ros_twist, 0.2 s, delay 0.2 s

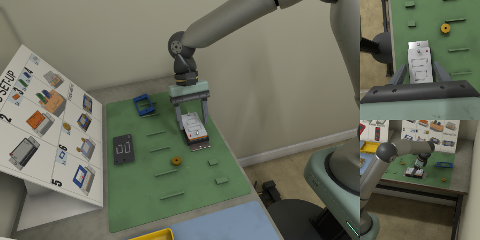R 457 -237 41, 0 41 -91, 100 -1 0, 67. Camera 596 238 498, -15 -73 -67, -97 26 -6

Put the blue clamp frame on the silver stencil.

twist: {linear: {x: 0.039, y: -0.047, z: 0.087}, angular: {x: -0.17, y: -0.24, z: 0.77}}
gripper: {position: 0.067}
